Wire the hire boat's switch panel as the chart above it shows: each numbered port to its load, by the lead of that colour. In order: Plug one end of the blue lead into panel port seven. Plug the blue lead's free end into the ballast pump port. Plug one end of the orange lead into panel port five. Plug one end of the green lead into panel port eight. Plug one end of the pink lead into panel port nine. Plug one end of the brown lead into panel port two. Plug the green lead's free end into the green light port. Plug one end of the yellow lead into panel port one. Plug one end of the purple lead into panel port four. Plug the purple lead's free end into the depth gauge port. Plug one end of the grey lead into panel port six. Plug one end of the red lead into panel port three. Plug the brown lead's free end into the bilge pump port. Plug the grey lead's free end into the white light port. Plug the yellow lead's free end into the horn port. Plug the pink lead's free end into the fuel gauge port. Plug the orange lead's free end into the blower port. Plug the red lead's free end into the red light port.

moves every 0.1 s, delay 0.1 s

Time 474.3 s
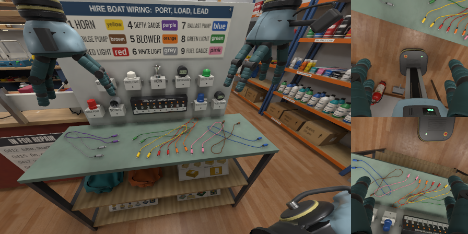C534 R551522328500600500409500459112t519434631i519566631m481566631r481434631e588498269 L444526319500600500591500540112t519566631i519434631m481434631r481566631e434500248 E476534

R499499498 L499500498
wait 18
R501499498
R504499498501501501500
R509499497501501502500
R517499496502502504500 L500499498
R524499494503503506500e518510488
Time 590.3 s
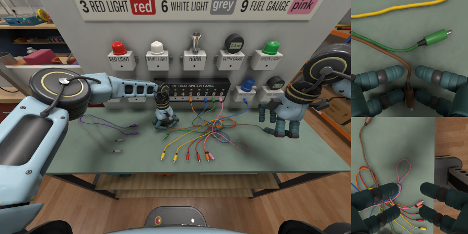C548 R580581313500600500492500400026t519479609i519521609m481521609r481479609e626545255 L489626346509598481410500456013t519514609i519485609m481485608r481515608e437540304 E500548

Lt500495500i500505500m500504501r500496501
Lt500495500i500505500m500499501r500501501
Lt500495500i500505500
Lt500495500i500505500
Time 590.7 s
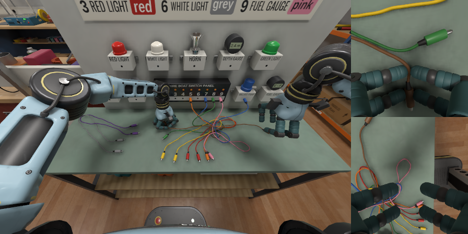C548 R580581313500600500492500400026t519479609i519521609m481521609r481479609e626545255 L489626346509598482410500456002t519508610i519491610m481487608r481513608e437540304 E500548

Lt500499499i500502499m500500501r500500501
Lt500495496i500507495m500505498r500495498
Lt500492493i500512491m500510495r500490495
Lt500490491i500514488m500513492r500487492
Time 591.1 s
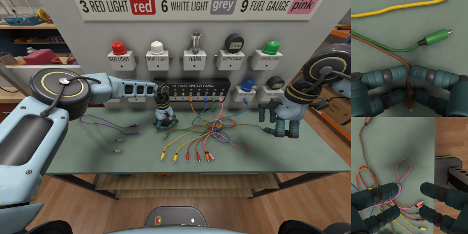C548 R580581313500600500492500400026t519479609i519521609m481521609r481479609e626545255 L489626346509598481410500456001t519508610i519491610m481488608r481512608e437541304 E500548

hold
Lt500491492
L498502498501503501500i500513490
L498502498504505502500t500491493
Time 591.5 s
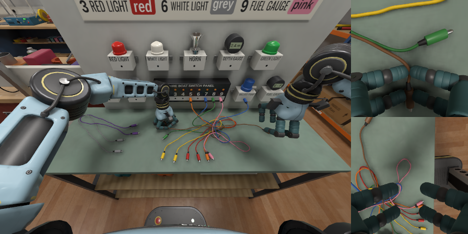C548 R580581313500600500492500400026t519479609i519521609m481521609r481479609e626545255 L489626346509598481410500456000t519507609i519491609m481489607r481511607e437541304 E500548

L497503497508510503500
L496503496512514504500e501484497
L496503496513516504500e502482496
L496503497512515504500
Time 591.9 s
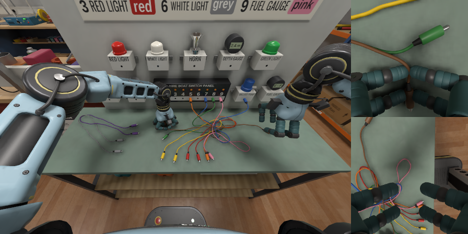C548 R580581313500600500492500400026t519479609i519521609m481521609r481479609e626545255 L488626346505599488407500465000t519507609i519491609m481489607r481511607e437538303 E500548

L497503497508510503500
hold
hold
L498502499501501500500
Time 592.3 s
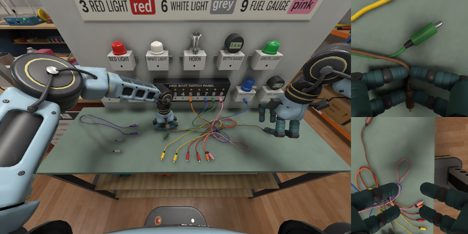C548 R580581313500600500492500400026t519479609i519521609m481521609r481479609e626544255 L488627346500600499403500477000t519507610i519491609m481489607r481511607e438533302 E500548

hold
hold
hold
Lt500492494i500511491m500510494r500490494
Lt500499496i500504495m500504497r500496497
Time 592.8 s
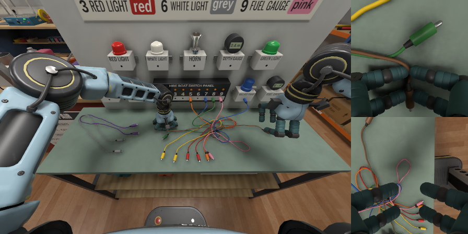C548 R580581313500600500492500400026t519479609i519521609m481521609r481479609e626544255 L488627346500600500403500477000t519507609i519491609m481489607r481511607e438532302 E500548

Lt500507499i500495499m500497501r500503501
Lt500509500i500492500m500495501r500506501
Lt500509501i500491501m500495502r500506502
Li500494501m500496502r500505502
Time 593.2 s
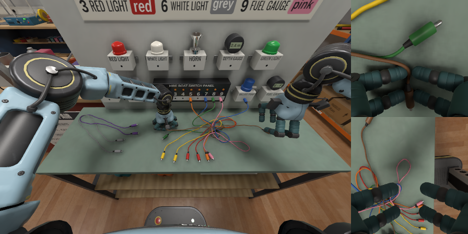C548 R580581313500600500492500400026t519479609i519521609m481521609r481479609e626544255 L487627346500600500403500477008t519512608i519488608m481486608r481513608e438533302 E500548

Lt500504501i500496501m500496502r500504502
hold
Li500498501
Lm500499501r500501501
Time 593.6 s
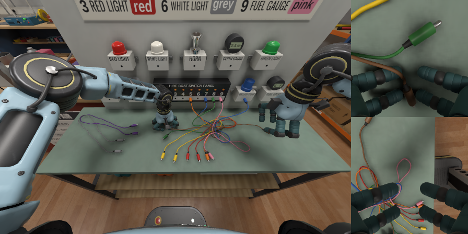C548 R580581313500600500492500400026t519479609i519521609m481521609r481479609e626545255 L488627346500600500403500477019t519518609i519483609m481483609r481517609e438532302 E500548

Lt500498499i500503499m500503499r500497499
L499501499499500500500t500496498i500506497m500506497r500495497
L500501499497499499500i500507497m500507497r500494497
L500499500494498498500t500497499m500504498
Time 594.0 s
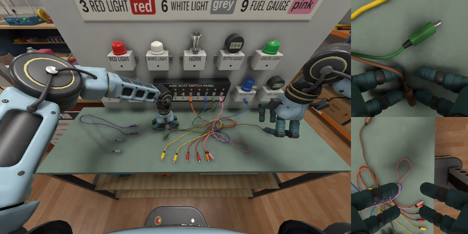C548 R580581313500600500492500400026t519479609i519521609m481521609r481479609e626544255 L487627346500600500403500477016t519516608i519484608m481485608r481515608e438533302 E500548

L500498500494497498500t500502502i500497502m500496502r500503502
L499498500494496498500i500495503m500495503r500505503
Lm500494503r500505503
Lr500504503
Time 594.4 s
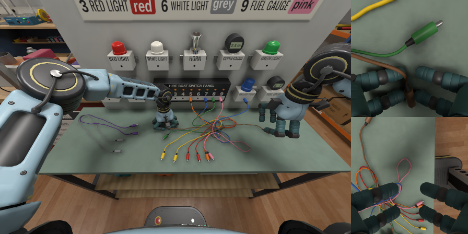C548 R580581313500600500492500400026t519479609i519521609m481521609r481479609e626544255 L488627346502600494403500475012t519515608i519487607m481486607r481514607e438535303 E500548

Lm500496503r500504503
hold
hold
L499501500499496500500t500505500i500495500m500491502r500509502
L500501500498492500500r500510502
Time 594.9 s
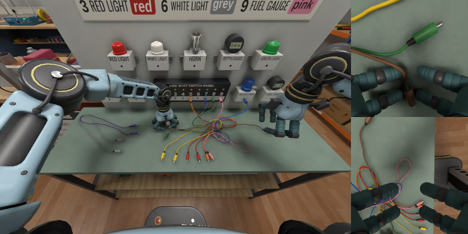C548 R580581313500600500492500400026t519479609i519521609m481521609r481479609e626545255 L488626346503600492404500473017t519516609i519484609m481483609r481517609e438536303 E500548

L501501501496487499500m500490502r500510502
L502501500494485498500
L501500500492488496500r500505502
L500500499491493496500
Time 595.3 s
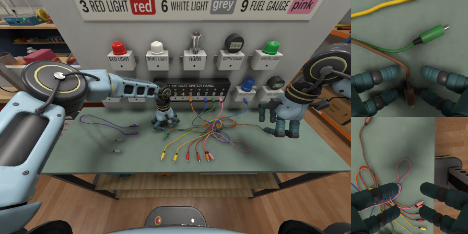C548 R580581313500600500492500400026t519479609i519521609m481521609r481479609e626545255 L488626347505599489408500461026t519521609i519479609m481476609r481524609e438537304 E500548

L499501499493497496500m500498501r500502501
hold
Lm500500501r500501501
Lr500500501
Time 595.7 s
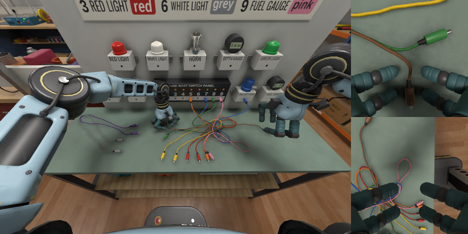C548 R580581313500600500492500400026t519479609i519521609m481521609r481479609e626545255 L489625347510598481411500455027t519521609i519479609m481475609r481525609e438540304 E500548

Lm500501501r500499501
Lm500502501
Lt500495500i500505500m500504500r500496500
L499503498500500501500m500505500r500495500
L499504498t500495500i500505500m500505500r500495500
L499505498501500501500t500495500i500505500m500505500r500495500
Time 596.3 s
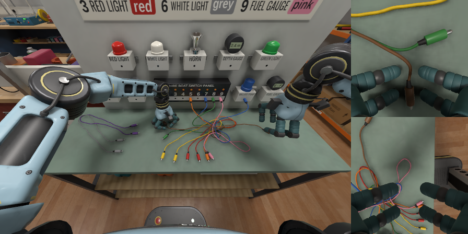C548 R580581313500600500492500400026t519479609i519521609m481521609r481479609e626545255 L489625346509598481411500455019t519517609i519482609m481479609r481521609e438540304 E500548

L499505498501500501500t500495500i500505500m500504500r500495500
L499505498501500501500t500495500i500505500m500504501r500496501
L499505498t500495500i500505500m500504501r500496501
Lt500495500i500505500r500497502
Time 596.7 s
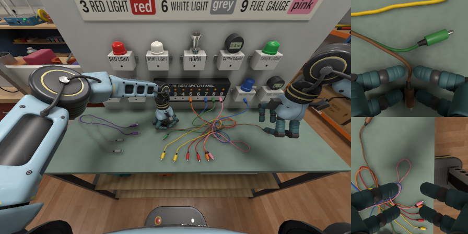C548 R580581313500600500492500400026t519479609i519521609m481521609r481479609e626545255 L489626346508598483411499455008t519512609i519488609m481484607r481516607e438539304 E500548

Lt500495500i500505500m500503502r500497502
Lt500495500i500505500m500503502r500497502
Lt500495500i500505500m500498502r500502502
Lt500498498i500503498m500500501r500500501
